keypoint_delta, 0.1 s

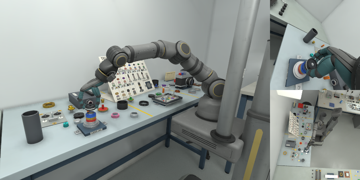R -172 216 531, 0 100 0, -100 0 0, 33, tips 13 15 105, 20 61 105, 5 61 105. Base. Camera 314, 0 27 96, 100 -2 0

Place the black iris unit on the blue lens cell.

R500507501485500500515501500t501514498i499494499m500494498 B500500500
